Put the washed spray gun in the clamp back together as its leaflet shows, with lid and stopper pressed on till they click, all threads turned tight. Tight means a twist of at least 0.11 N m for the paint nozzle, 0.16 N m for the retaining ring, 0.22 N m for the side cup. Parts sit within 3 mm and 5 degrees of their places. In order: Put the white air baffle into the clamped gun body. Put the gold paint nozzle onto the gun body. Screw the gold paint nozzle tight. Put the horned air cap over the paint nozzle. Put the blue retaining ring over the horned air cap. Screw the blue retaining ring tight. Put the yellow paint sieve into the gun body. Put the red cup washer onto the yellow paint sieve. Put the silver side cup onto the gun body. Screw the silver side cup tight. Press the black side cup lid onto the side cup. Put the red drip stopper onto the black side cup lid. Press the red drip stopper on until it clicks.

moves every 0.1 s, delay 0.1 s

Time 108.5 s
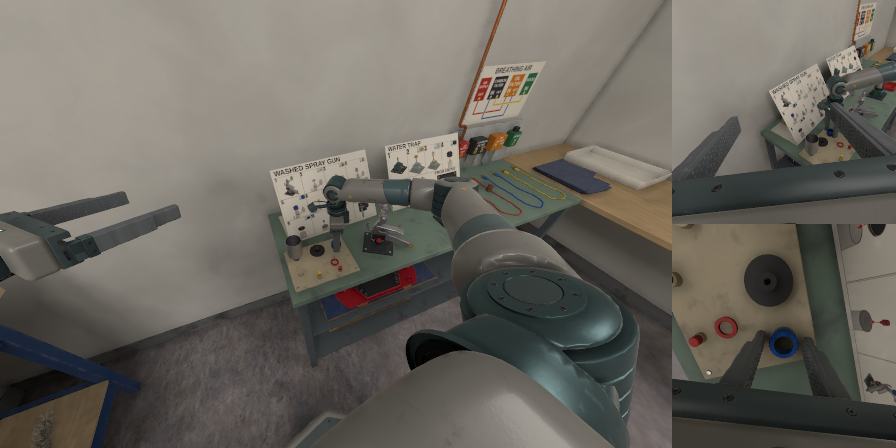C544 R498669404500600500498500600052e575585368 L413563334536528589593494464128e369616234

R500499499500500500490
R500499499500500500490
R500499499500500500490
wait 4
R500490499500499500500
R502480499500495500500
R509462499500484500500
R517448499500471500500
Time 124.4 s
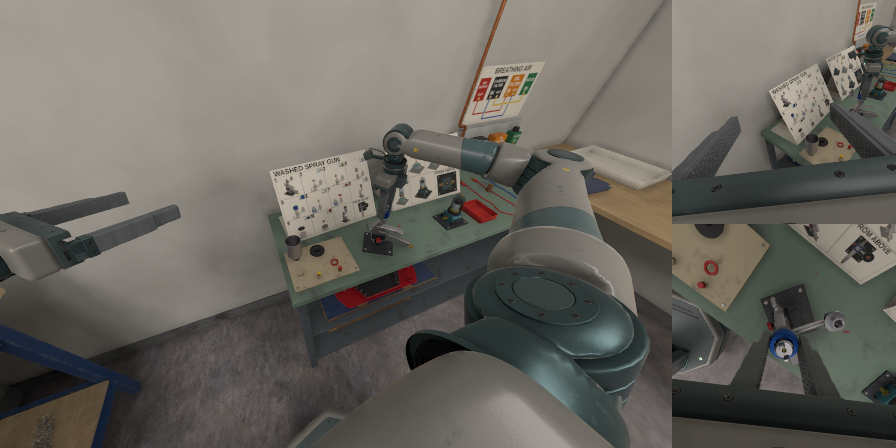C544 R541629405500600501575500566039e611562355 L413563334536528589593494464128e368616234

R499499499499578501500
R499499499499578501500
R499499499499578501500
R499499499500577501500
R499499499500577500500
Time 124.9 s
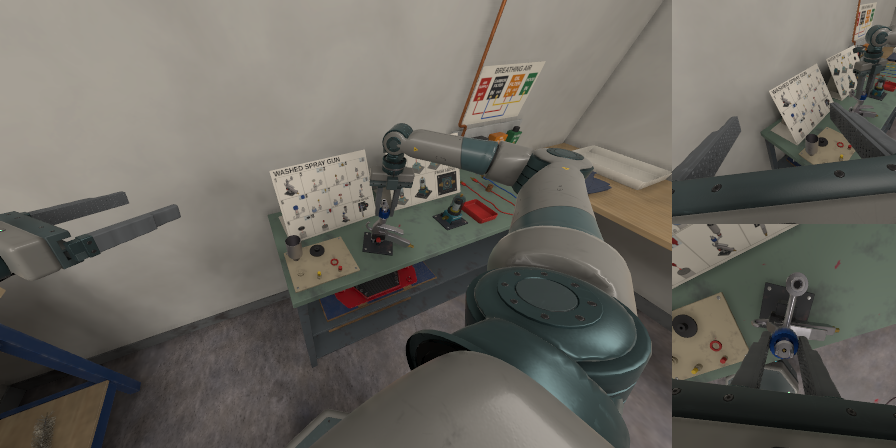C544 R541629405500600500596500471039e610561355 L413563334536528589593494464128e368616234

R499499499500577500500
R499499499500577500500
R499499499500577500500
R499499499500577500500
R499499499499573500500e499499501
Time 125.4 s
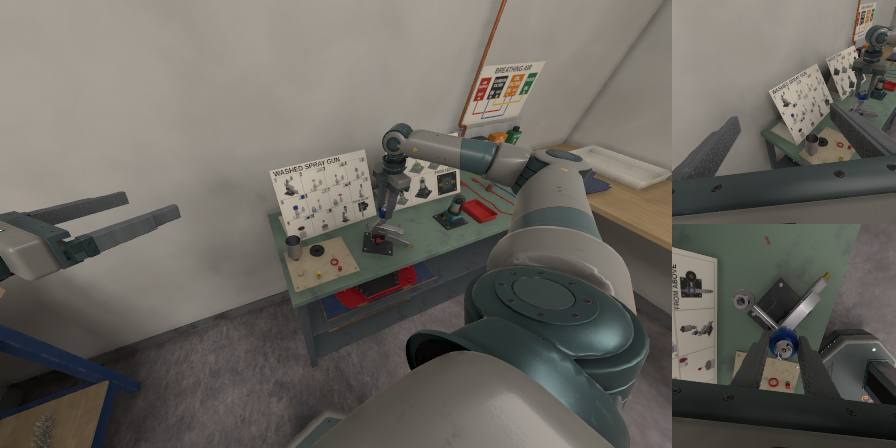C544 R541629405500600500527500404039e610562355 L413563334536528589593494464128e368616234

R499499499499555500500
hold
hold
hold
hold
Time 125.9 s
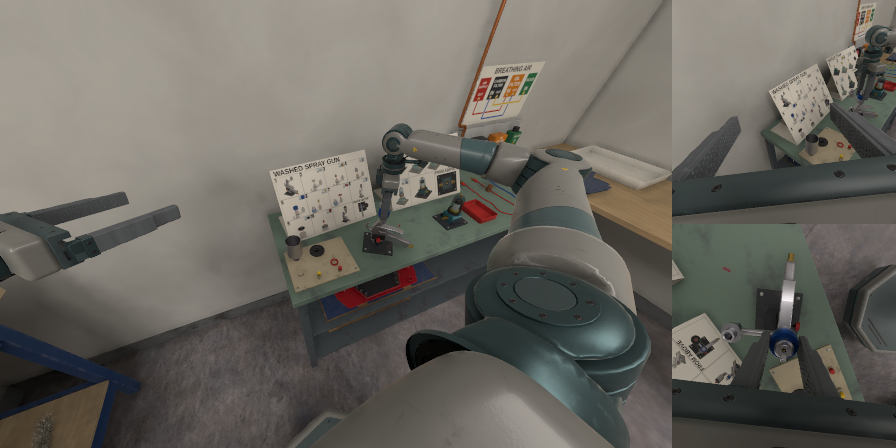C544 R541630405500600500480500402039e610561355 L413563334536528589593494465128e368616234

hold
R499499499500500500512
hold
hold
hold
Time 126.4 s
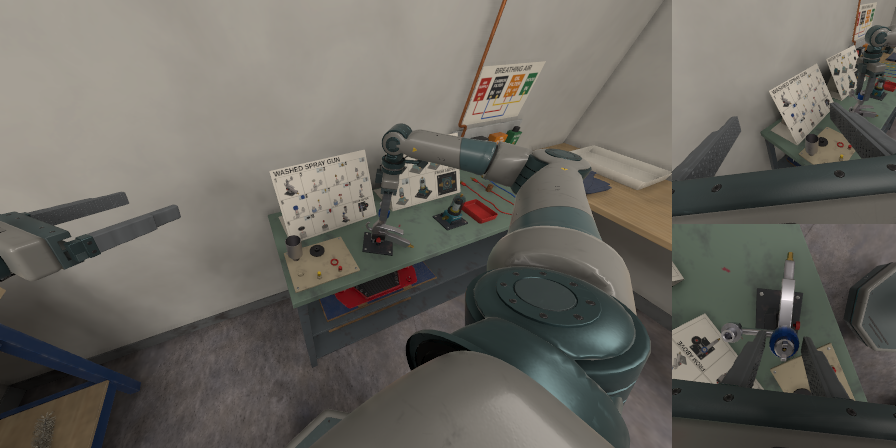C544 R540630405500600500479500402051e610562355 L413563334536528589593494465128e369616234

R501498498500496500500
R501498498500478500500
R500498498500456501500
R500499498500438501500
R500499499500428500500
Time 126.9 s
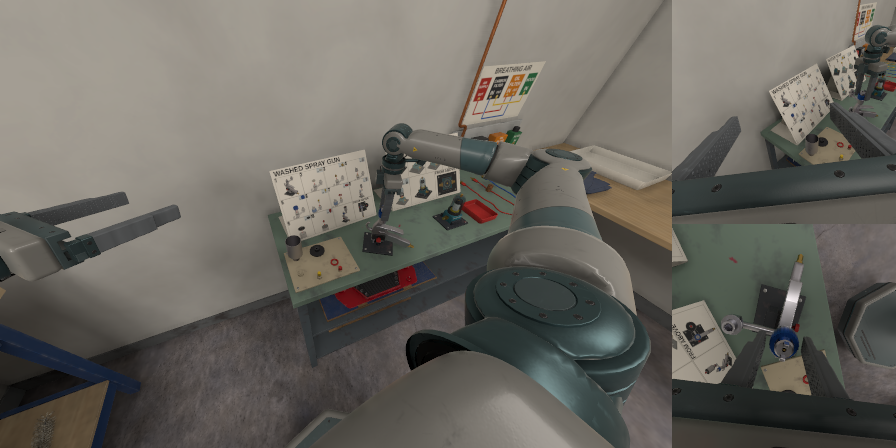C544 R541629405499600500513500401051e610562355 L413563334536528589593494464128e369616234

R500499499500425500500
R500499499500424500500
R500499499500423500500
R500498498500423500500
R500498498500423500500
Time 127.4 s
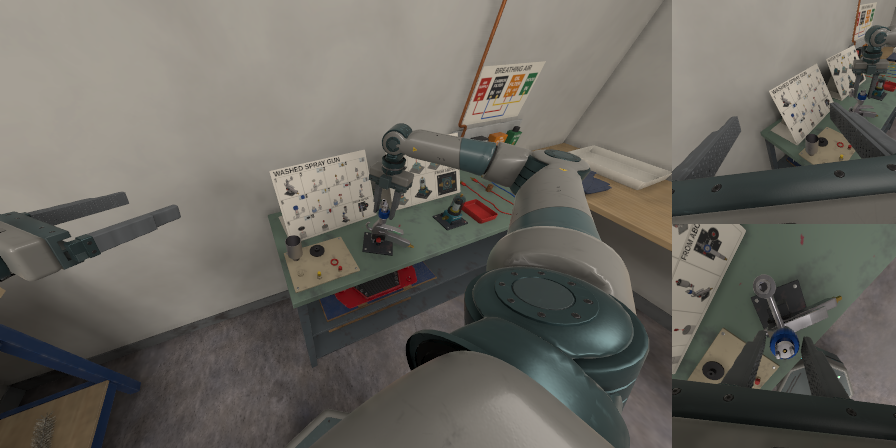C544 R541630405500600500590500456051e610562355 L413563334536528589593494464128e369616234

R500498498500423501500e498497502
R500499499500423501500
R500499499500423501500
R500499499501423501500
R499498499501424501500
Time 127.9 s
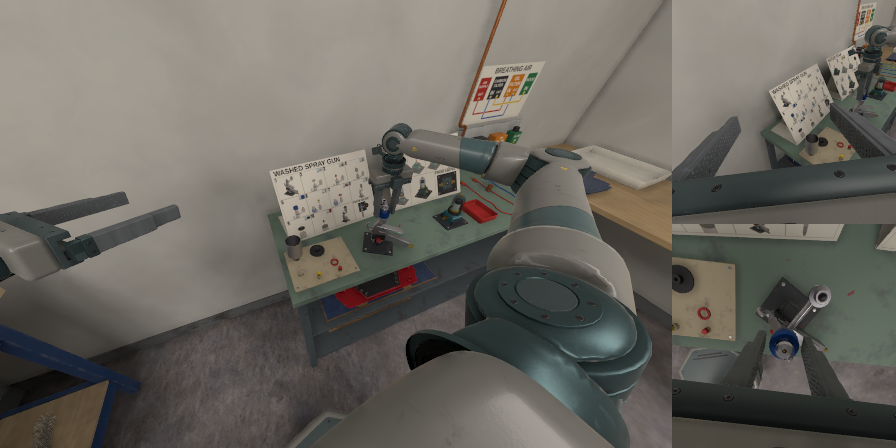C544 R541630405500600500585500553051e610561355 L413563334536528589593494465128e369616234

R500498499501424500500
R499498498500423500500
R500499498500423500500
R499499498500423500500
R500499499500423500500
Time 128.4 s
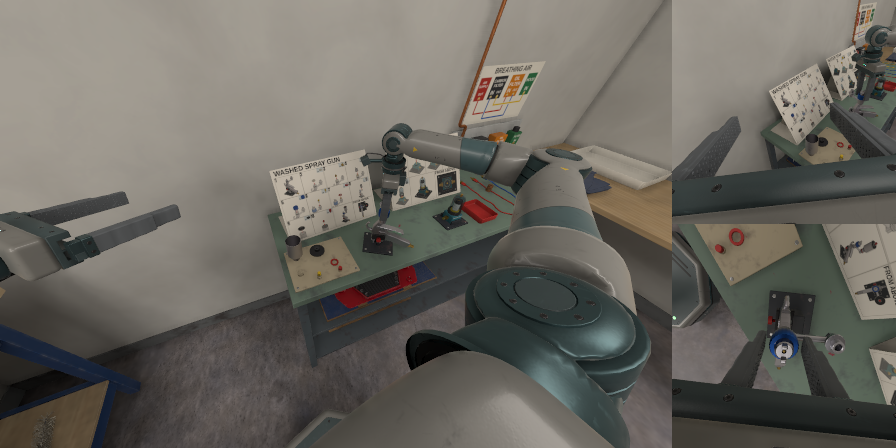C544 R541629405500600500501500600051e610561355 L413563334536528589593494464128e369616234

R500499499500423500500e499499501
R500499499500423500500
R500498499500423500500
R500498498500423500500
R500498498500424500500
